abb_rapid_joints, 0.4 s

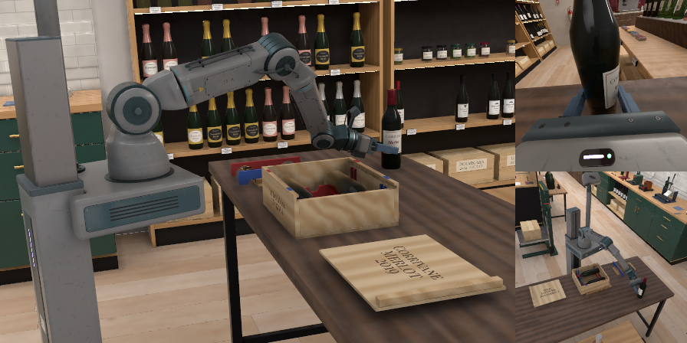R joints 10 71 28 78 -153 52 -40, 856 13 881, 92 -26 -29, -27 -96 1, 59. Torso joints 552. Base. Camera -412 -1408 1306, 48 84 -25, 86 -50 -5
MoveAbsJ [9.9,71.2,27.6,78.2,-152.7,51.6,-40.2], vmax, fine, tool0;
g_MoveTo 58.6;
Set_torso [552.0];
Set_base [0.0,0.0,0.0];

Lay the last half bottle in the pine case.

MoveAbsJ [10.1,66.5,27.7,80.6,-149.9,50.3,-41.7], vmax, fine, tool0;
g_MoveTo 48.0;
